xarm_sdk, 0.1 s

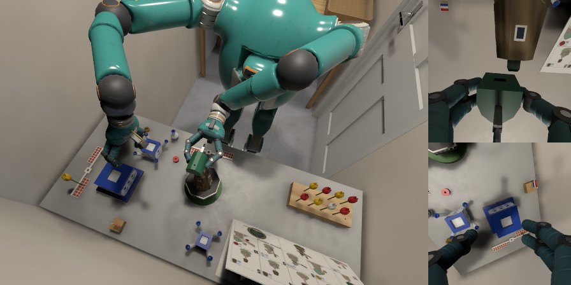R 577 -289 261, 21 -15 -97, 94 -25 24, 61, tips 0 -40 146, 12 39 147, -12 39 147. L 519 -85 234, 100 0 0, 0 100 -1, 43, tips 0 30 145, 12 -31 146, -12 -28 146. Base. Camera 737 25 832, -44 -13 -89, -34 94 3
right.set_servo_cartesian([577.5, -289.3, 260.6, 166.0, 5.0, 74.0])
right.set_gripper_position(414)
right.move_thumb(0.0, -39.7, 145.6)
right.move_index(11.5, 38.6, 146.6)
right.move_middle(-11.5, 38.9, 146.8)
left.set_servo_cartesian([518.8, -84.7, 234.2, -99.6, 89.6, -99.8])
left.set_gripper_position(287)
left.move_thumb(0.0, 30.2, 144.9)
left.move_index(11.5, -30.6, 146.5)
left.move_middle(-11.5, -28.2, 146.4)
base.move(0.0, 0.0, 0.0)

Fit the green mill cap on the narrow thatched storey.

right.set_servo_cartesian([577.4, -289.4, 260.6, 166.0, 5.0, 74.0])
right.set_gripper_position(417)
right.move_thumb(0.0, -39.8, 145.6)
right.move_index(11.5, 39.0, 146.6)
right.move_middle(-11.5, 39.5, 146.8)
left.set_servo_cartesian([520.2, -76.6, 231.2, -107.4, 89.1, -108.0])
left.set_gripper_position(187)
left.move_thumb(0.0, 8.0, 137.8)
left.move_index(11.5, -13.4, 141.9)
left.move_middle(-11.5, -11.6, 141.6)
